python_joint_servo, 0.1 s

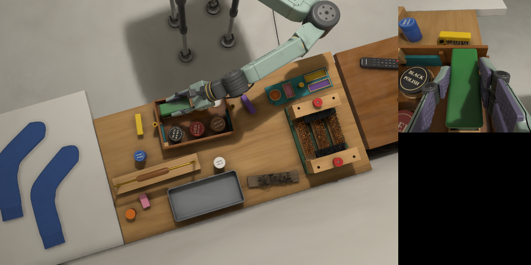R joints -44 89 85 122 66 42 28, 596 -321 877, -9 -82 -56, -99 12 -1, 39. Torso joints 570. Base. Camera 817 -311 1923, -10 4 -99, 34 94 0
arm.servo_j([-0.766, 1.560, 1.487, 2.129, 1.143, 0.738, 0.488])
arm.gripper.move(0.039)
torso.move(0.570)
base.move(0.000, 0.000, 0.000)

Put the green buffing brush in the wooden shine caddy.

arm.servo_j([-0.769, 1.539, 1.529, 2.133, 1.175, 0.715, 0.501])
arm.gripper.move(0.031)
